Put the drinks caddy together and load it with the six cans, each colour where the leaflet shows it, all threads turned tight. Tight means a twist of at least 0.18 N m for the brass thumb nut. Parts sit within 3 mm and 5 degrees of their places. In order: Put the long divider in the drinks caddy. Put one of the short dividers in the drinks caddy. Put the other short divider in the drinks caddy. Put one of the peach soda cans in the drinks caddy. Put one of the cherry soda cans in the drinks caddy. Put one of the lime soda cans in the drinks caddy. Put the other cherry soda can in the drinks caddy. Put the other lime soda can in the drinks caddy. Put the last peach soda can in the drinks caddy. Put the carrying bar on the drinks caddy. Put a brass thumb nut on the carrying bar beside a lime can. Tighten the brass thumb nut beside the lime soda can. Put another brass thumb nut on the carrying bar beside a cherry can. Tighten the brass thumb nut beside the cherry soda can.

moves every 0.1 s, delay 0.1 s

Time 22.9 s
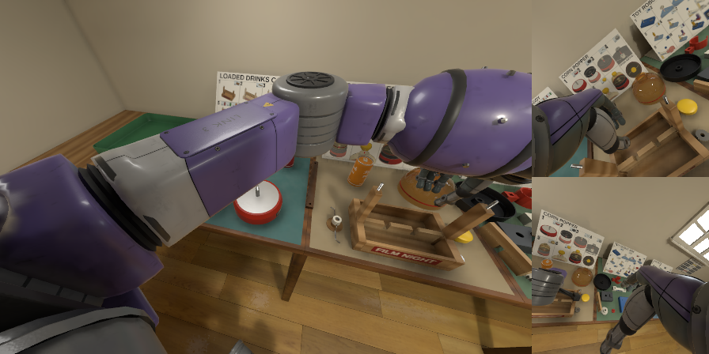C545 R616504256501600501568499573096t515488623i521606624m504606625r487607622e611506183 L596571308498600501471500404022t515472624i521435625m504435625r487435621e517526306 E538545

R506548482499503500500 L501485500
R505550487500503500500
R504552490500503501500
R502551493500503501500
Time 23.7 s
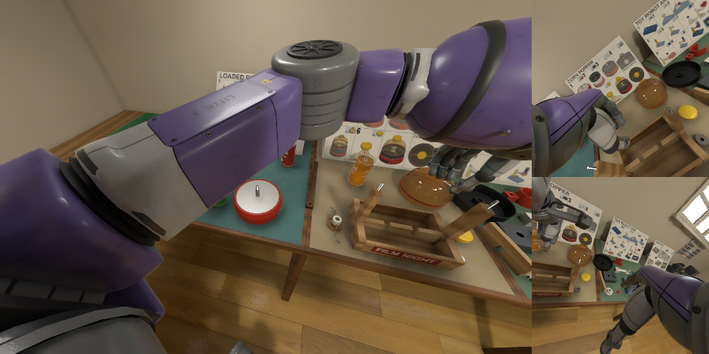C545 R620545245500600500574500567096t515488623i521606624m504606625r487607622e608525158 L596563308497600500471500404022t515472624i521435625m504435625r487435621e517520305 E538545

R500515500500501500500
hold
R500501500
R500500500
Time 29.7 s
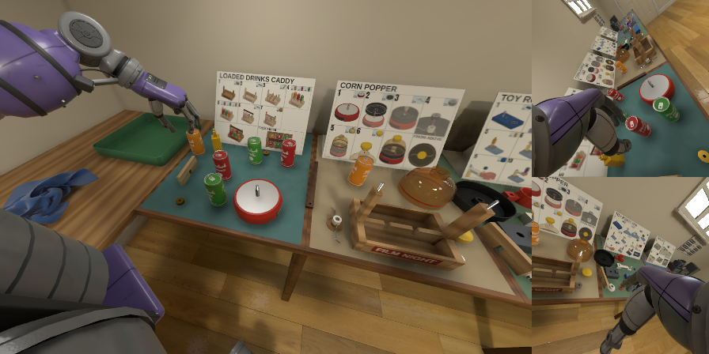C545 R620552244500600500575500566096t515488623i521606624m504606625r487607622e607527156 L443563358499599517401500489032t515477624i524429626m506429625r490460566e391531285 E538545

L470544510502511501500
L479549507502511501500
L487548504502511501500
L493539502502509501500
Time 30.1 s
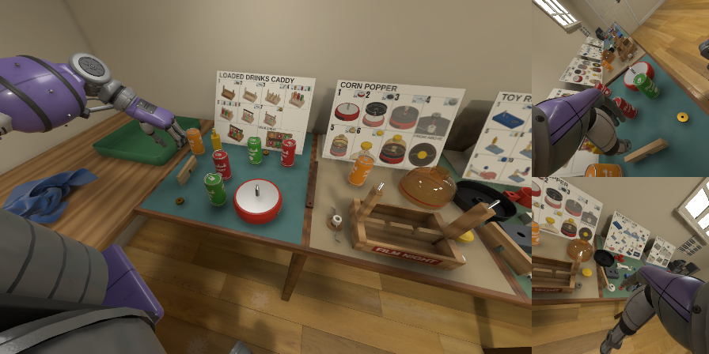C545 R620552244500600500575500566096t515488623i521606624m504606625r487607622e607527156 L429581362501598519400500506032t515477624i524429626m506429625r490460566e392532287 E538545

L497528501501506500500
L499515500
hold
hold
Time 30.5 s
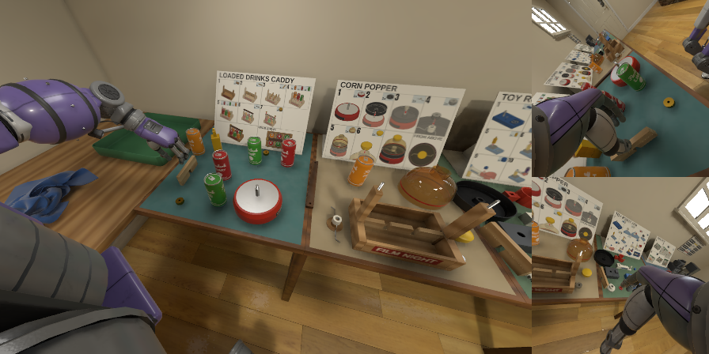C545 R620552244500600500575500566096t515488623i521606624m504606625r487607622e607526156 L427593363503598520401500516032t515477624i524429626m506429625r490460567e394532290 E538545

hold
L501511499
L502523499
L501529499
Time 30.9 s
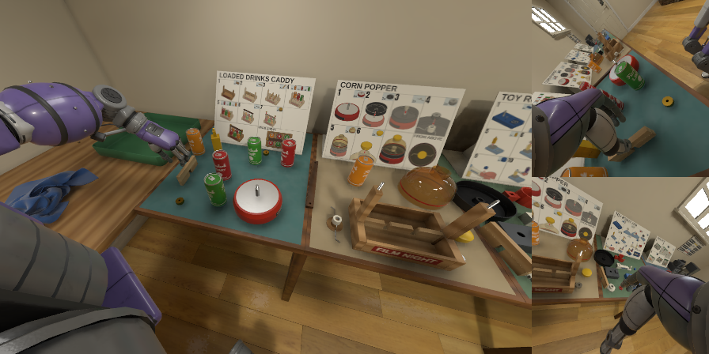C545 R620552244500600500575500566096t515488623i521606624m504606625r487607622e607526156 L428596363503598520401500516032t515477624i524429626m506429625r490460567e394533290 E538545

L501529500501500500500
L501523500
L500516500
L500508500
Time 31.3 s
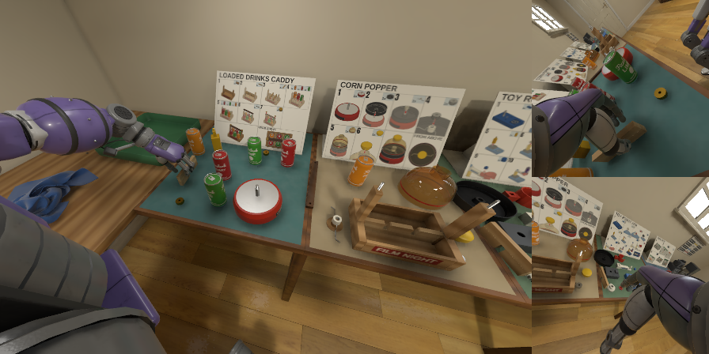C545 R620552244500600500575500566096t515488623i521606624m504606625r487607622e607526156 L428607362503598521401500516032t515477624i524429626m506429625r490460567e395533293 E538545

L500503500
hold
Lt500497500i500504500m500503500
Lt500495500i500506500m500505500
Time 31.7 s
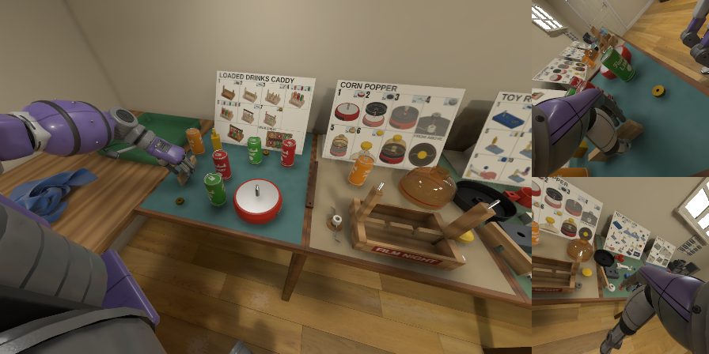C545 R620552244500600500575500566096t515488623i521606624m504606625r487607622e607527156 L428609362503598521401500516032t515477624i524429626m506429625r490460567e396533293 E538545

Lt500495500i500506500m500505500
Lt500495500i500506500m500505500
Lt500495500i500506500m500505500
Lt500496500i500506500m500505500
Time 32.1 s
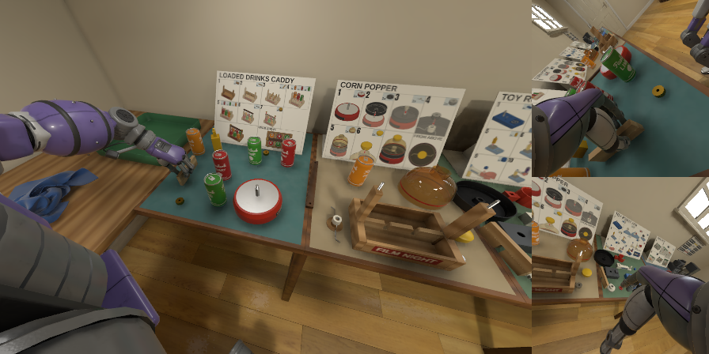C545 R620552244500600500575500566096t515488623i521606624m504606625r487607622e607527156 L428609362503598521401500516019t515471625i524437626m506436625r490460567e396533293 E538545

Lt500495500i500506500m500505500
Lt500495500i500506500m500505500
Lt500495500i500507500m500505500
Lt500500499i500501499m500506500
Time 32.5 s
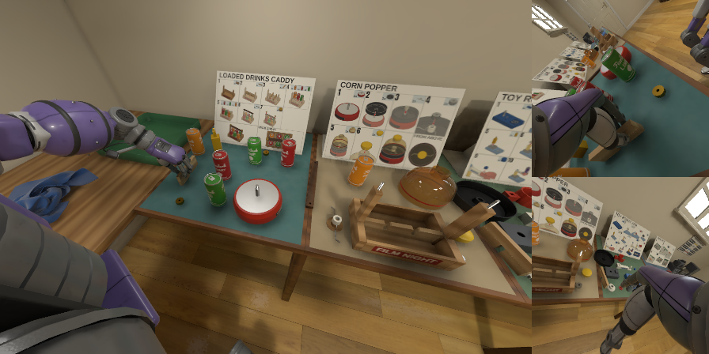C545 R620552244500600500575500566096t515488623i521606624m504606625r487607622e607527156 L428609362503598521401500516010t515467625i524443626m506442626r490460567e396533293 E538545

Lt500495498i499504498m500501499
Lt501490497i499505498m500502498r500500498
Lt502485496i499507498m499503497r500500497
Lt502485496i498508498m499505498r500500497
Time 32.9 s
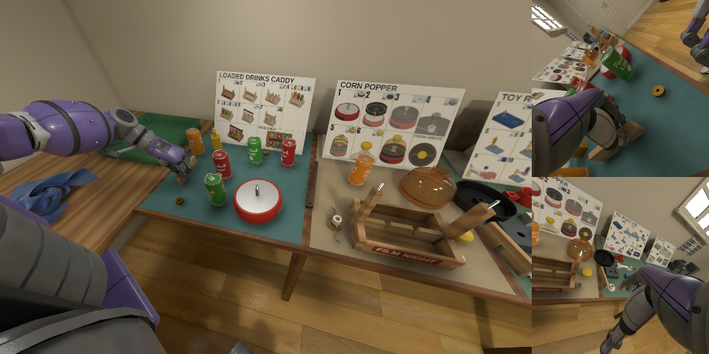C545 R620552244500600500575500566096t515488623i521606624m504606625r487607622e607527156 L428609362503598521401500516008t515466624i524444626m507443625r490460565e396533293 E538545

L500498500i498508497r500500497
L500488500r500500497
Re500499500 L500477500t502487496m500506497r500500497e495502491
L500473500
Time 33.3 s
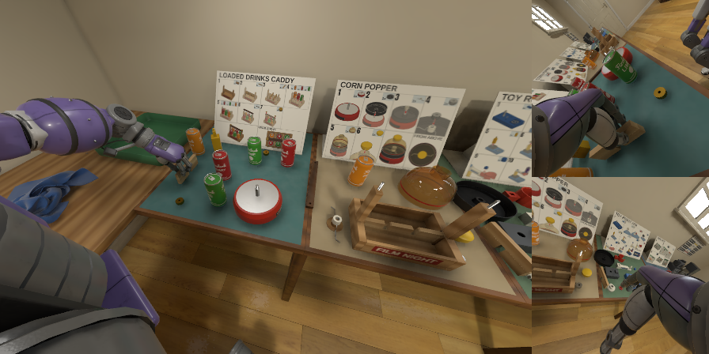C545 R620552244500600500575500566096t515488623i521606624m504606625r487607622e607526156 L428605362503598521401500516007t514466625i524444626m506442626r490460561e395533293 E538545

L500477500r500499497
L500487500
L500495500
Lr500499498
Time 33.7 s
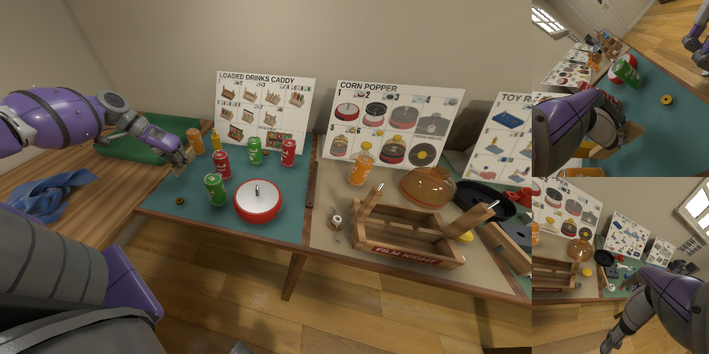C545 R620552244500600500575500566096t515488623i521606624m504606625r487607622e607526156 L428597362503598521401500516007t515466625i524444626m506443625r490459558e394533290 E538545

hold
L500498500
L501487500r500499499
L501473499
L503459498
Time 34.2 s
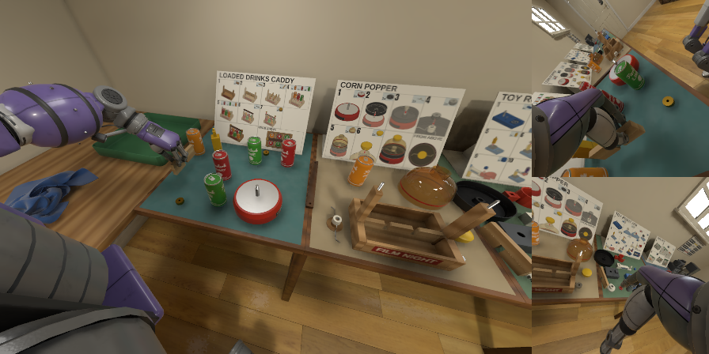C545 R620552244500600500575500566096t515488623i521606624m504606625r487607622e607526156 L428594362503598521401500516007t515466625i524444626m506443625r490457556e393533290 E538545

L506450498
L509449497
L513448496
L519451493e502499505
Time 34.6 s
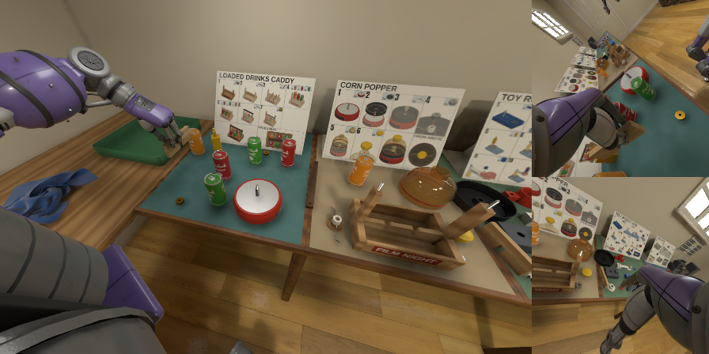C545 R620552244500600500575500566096t515488623i521606624m504606625r487607622e607526156 L431573361503598521401500516007t515466625i524444626m506443625r490457556e392532288 E538545

L525452491500500499500e502500506
L532458488e504499507
L538465486
L543475484
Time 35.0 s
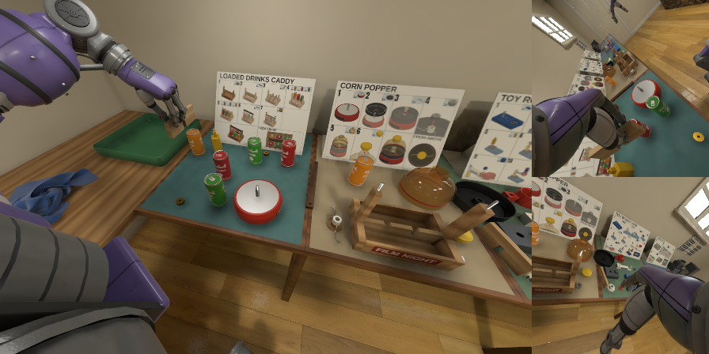C545 R620553244500600500575500566096t515488623i521606624m504606625r487607622e607526156 L443555357503598521401500516007t515466625i524444626m506443625r490457556e394532290 E538545

L548481482
L549490481499501499500
L551495480
L552498480
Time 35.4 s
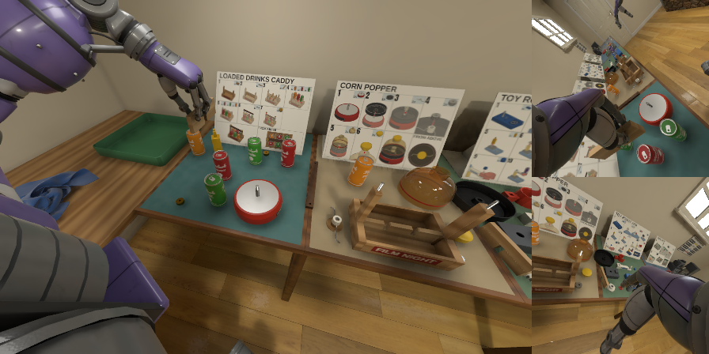C545 R620553244500600500575500566096t515488623i521606624m504606625r487607622e607526156 L463548349504598521401500516007t515466625i524444626m506443625r490457556e396530294 E538545

L551500480500500499500
L552500480
L550500480
L552500480500500498500t503487496
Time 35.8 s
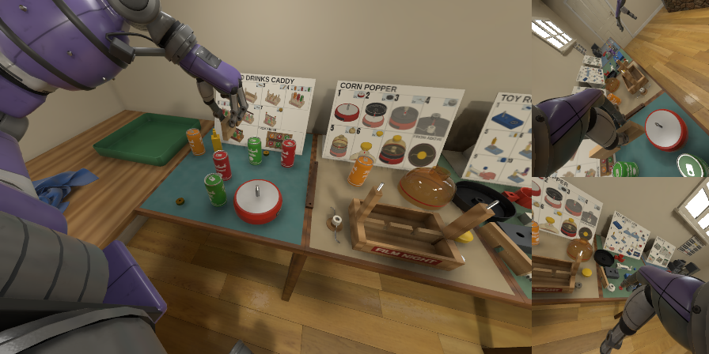C545 R620553244500600500575500566096t515488623i521606624m504606625r487607622e607526156 L485547341504598520401500516007t515466625i524444626m506443625r490457556e401528301 E538545

L551500480
Re500501500 L552501480e528491525
L551501480e533490525
L552500480e536489525
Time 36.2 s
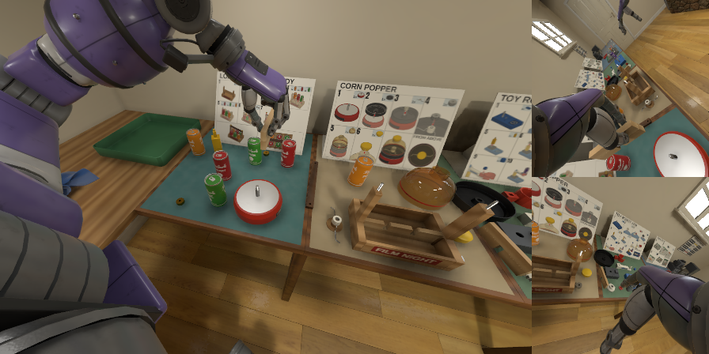C545 R620553245500600500575500566096t515488623i521606624m504606625r487607622e607527156 L507548332505598520401502516007t515466625i524444626m506443625r490457556e412526311 E538545

L550500480500501499500e540490523
L551499480e541488521
L552500480
L552500480501500499500
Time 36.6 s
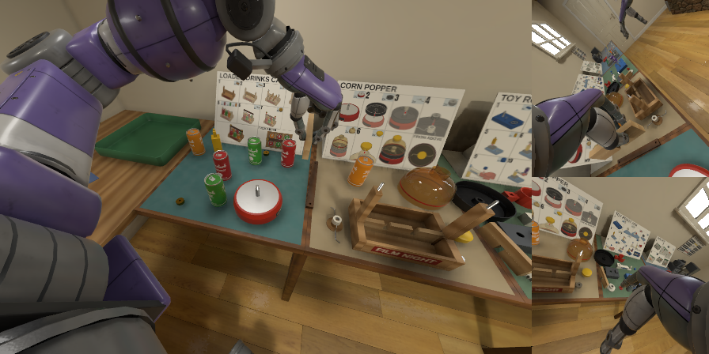C545 R620553244500600500575500566096t515488623i521606624m504606625r487607622e607527156 L529548324505598520401502517007t515466625i524444626m506443625r490457556e429520321 E538545

L551501480
L551501480
L551502480500500499500e551490505
L550507480
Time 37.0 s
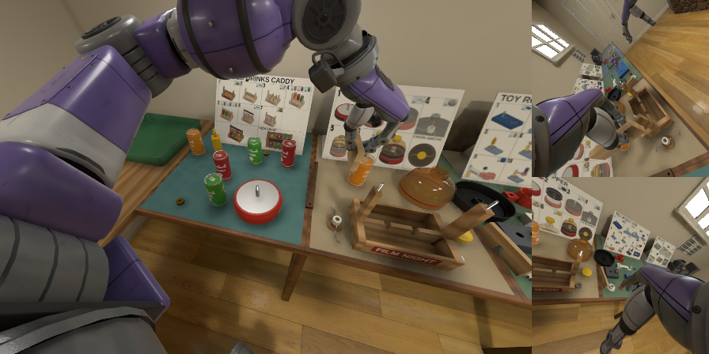C545 R620553244500600500575500566096t515488623i521606624m504606625r487607622e607527156 L548548316505598521401502517007t515466625i524444626m506443625r490457556e451517327 E538545

L549512481
L546521483
L542529484
L535537486500501498500e533514495
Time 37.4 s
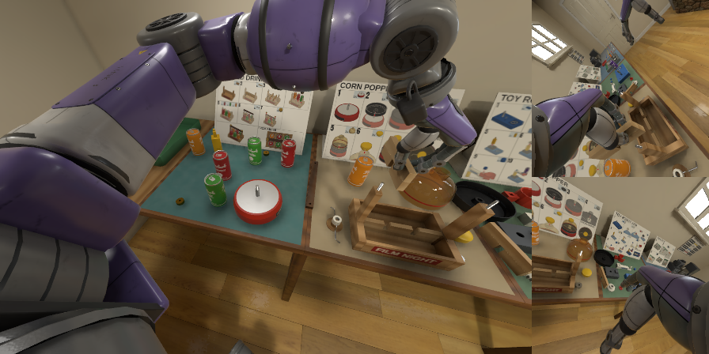C545 R620553244500600500575500566096t515488623i521606624m504606625r487607622e607527156 L571555307506598520401502517007t515466625i524444626m506443625r490457556e472515327 E538545

L529544489
L522550492
L515553495
L509552497
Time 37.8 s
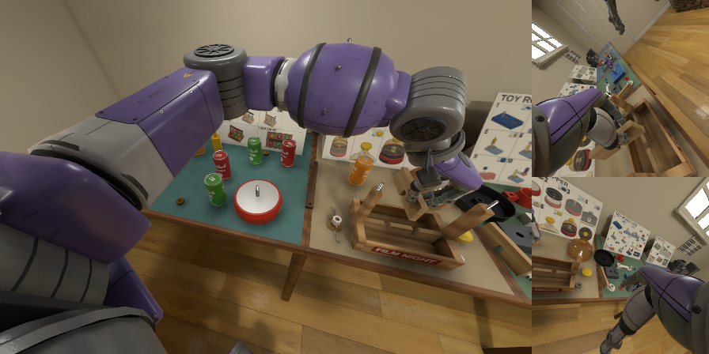C545 R620553244500600500575500566096t515488623i521606624m504606625r487607622e607527156 L582573303507598520402504517007t515466625i524444626m506443625r490457556e485524326 E538545

L505551498e506527498
L502541500e503521498
L500529500e500515499
L500514500
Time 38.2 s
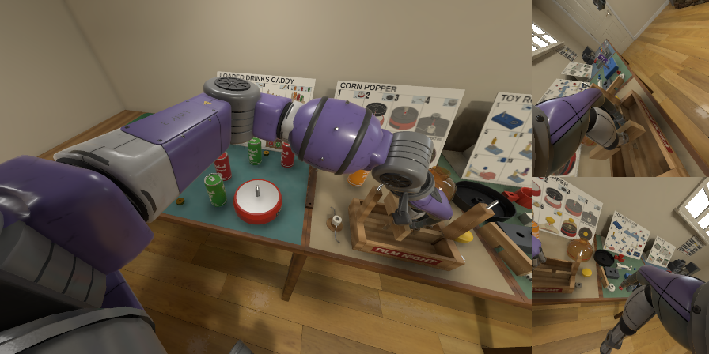C545 R620553244500600500575500566096t515488623i521606624m504606625r487607622e607527156 L584593302507598520402504517007t515466625i524444626m506443625r490457556e488535324 E538545

hold
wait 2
L499501499
L498501498501501500500
L498501499
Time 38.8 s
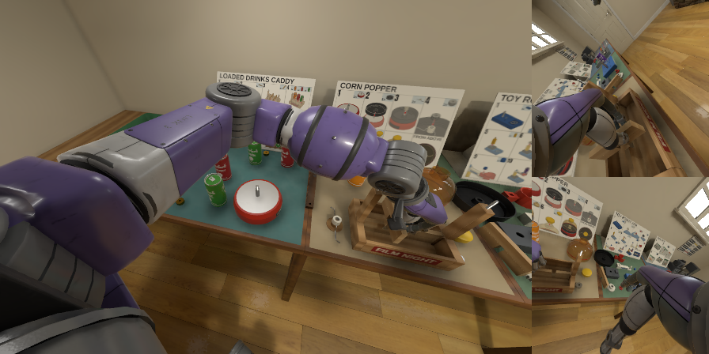C545 R620553244500600500575500566096t515488623i521606624m504606625r487607622e607527156 L584595302508598520402504517007t515466625i524444626m506443625r490457556e488537324 E538545

hold
hold
hold
L500501500
L501503500
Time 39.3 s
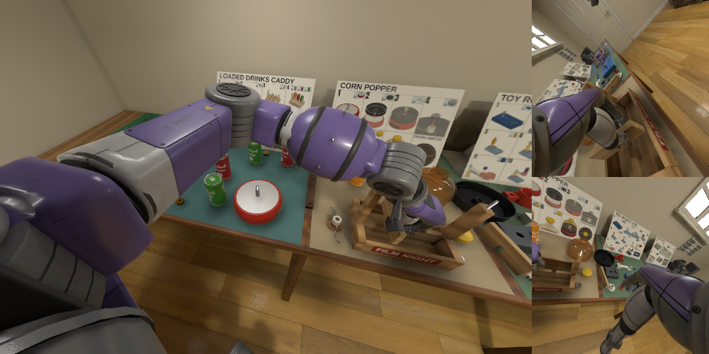C545 R620553244500600500575500566096t515488623i521606624m504606625r487607622e607527156 L584595302508597521402504518007t515466625i524444626m506443625r490457556e488537324 E538545

L501504499
L500505499
L500506500
L500506500
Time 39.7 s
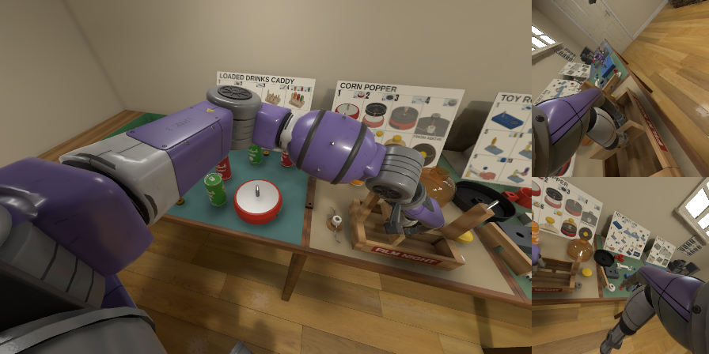C545 R620553244500600500575500566096t515488623i521606624m504606625r487607622e607527156 L584597301508597521402504518007t515466625i524444626m506443625r490457556e488538324 E538545

L500505500499501500500
L500506500
L500506501500500500500
L500506500
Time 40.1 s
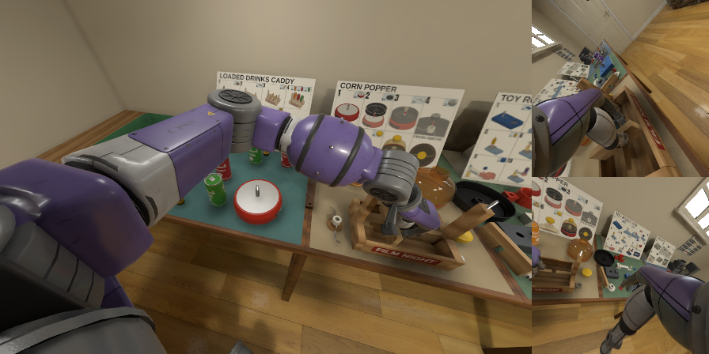C545 R620553244500600500575500566096t515488623i521606624m504606625r487607622e607527156 L584600301508598520402504519007t515466625i524444626m506443625r490457556e488539324 E538545

L500505500
L500505500
L500506500
L500506500
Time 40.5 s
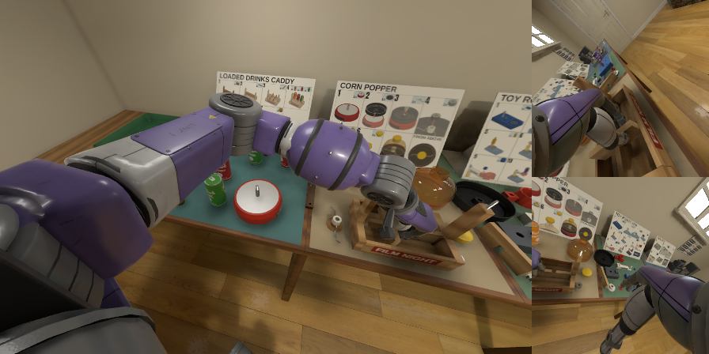C545 R620553244500600500575500566096t515488623i521606624m504606625r487607622e607527156 L584602301508598521402504519007t515466625i524444626m506443625r490457556e488541324 E538545

L500506500
L500506500
L500506500
L500505500
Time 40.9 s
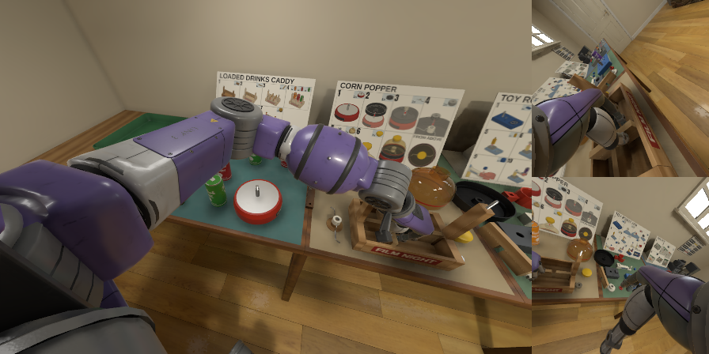C545 R620553244500600500575500566096t515488623i521606624m504606625r487607622e607527156 L584605301508598520402504519007t515466625i524444626m506443625r490457556e489543323 E538545

L500505500
L500506500
L500505500
hold
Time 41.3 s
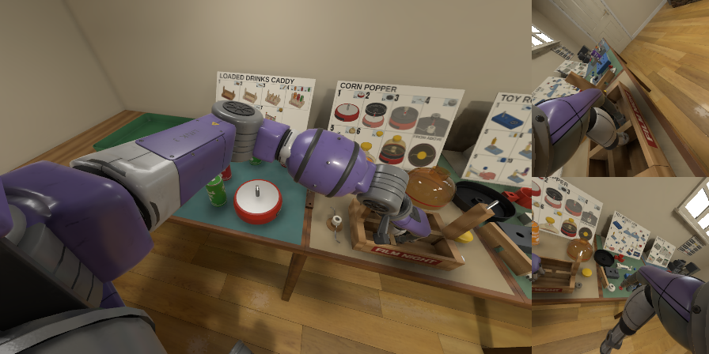C545 R620553244500600500575500566096t515488623i521606624m504606625r487607622e607527156 L584607301508598520402504519007t515466625i524444626m506443625r490457556e489544323 E538545

hold
hold
E488499
E463497
E428495
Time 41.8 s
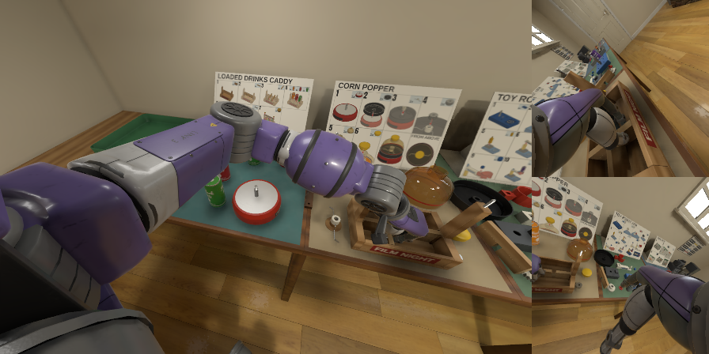C545 R619553247500600500573500568096t515488623i521606624m504606625r487607622e608527158 L582607303507598521401504517007t515466625i524444626m506443625r490457556e487545323 E537545

L500501500 E395493
E370491
E358490
E359490
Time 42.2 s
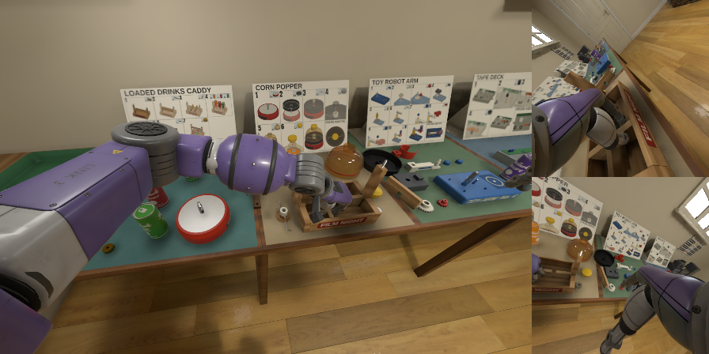C543 R600554294500600500538500593096t515488623i521606624m504606625r487607622e627528209 L542608329498598522404504473007t515466625i524444626m506443625r490457556e447545306 E512543

Lt504486496i498508497 E371490
E396492
E432495
hold
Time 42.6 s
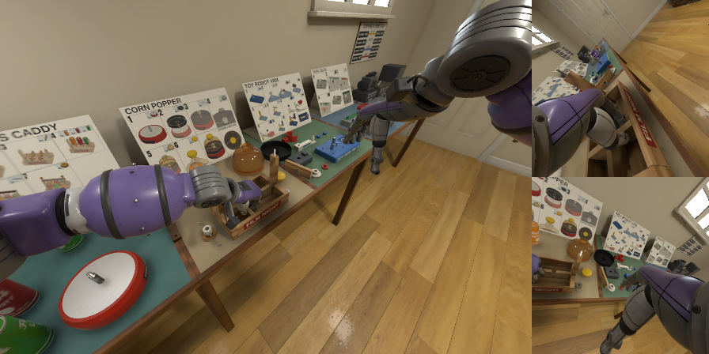C541 R552555333500600500486500599096t515488623i521606624m504606625r487607622e619529274 L485609334487598518431504428007t515466625i524444626m506443625r490457556e414546266 E482541

hold
hold
hold
hold
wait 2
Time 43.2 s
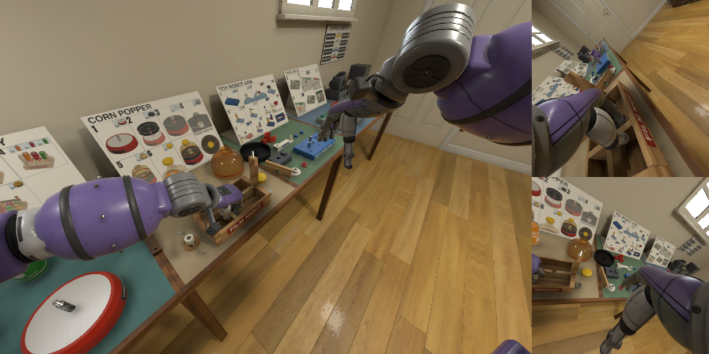C540 R543555336500600500478500598096t515488623i521606624m504606625r487607622e615529283 L476609332486598517437504423007t515466625i524444626m506443625r490457556e412547259 E477540

hold
Ri501500500r500487501
Ri502500500m501500500r500460494
Ri502500500m502500500r502439468
Rm502500500r503450451
Rr503476453
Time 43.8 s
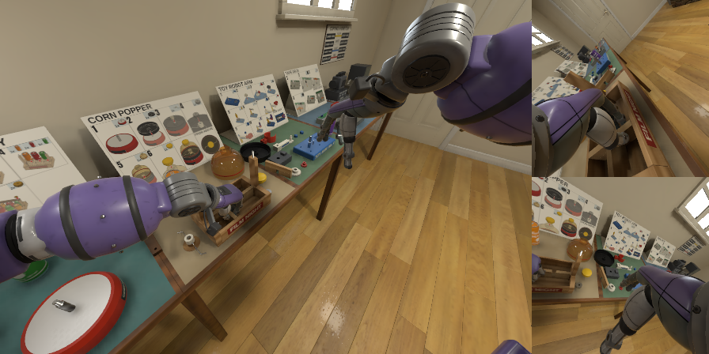C540 R543555336500600500478500598096t515488623i523605624m505606625r488552603e615529283 L476609332486598517437504423007t515466625i524444626m506443625r490457556e412547259 E477540

hold
Rr500500491
Rr500500498 Lt503488496
Lt501494499i499503499m500502499
Lt500501500i500499500m500499500
Li500499500
Lt500502500i500498500m500498500
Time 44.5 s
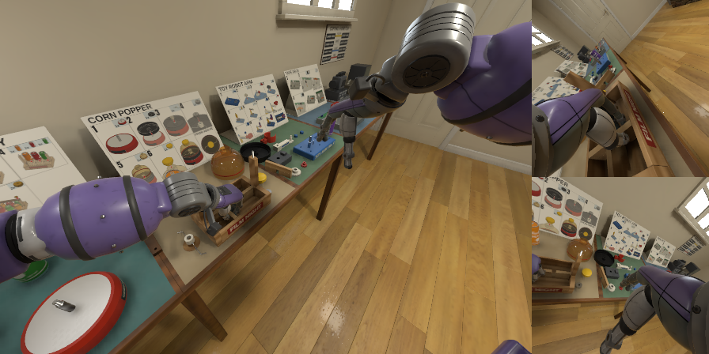C540 R543555336500600500478500598096t515488623i523606624m506606625r490540567e615529283 L476609332486598517437504423010t515467625i524443626m506442625r490457556e412547259 E477540

L500500500t500502500i500498500m500498500
Lt500504500i500496500m500496500
Lt500505500i500492500m500494500r500502504
Lt500503500r500503506
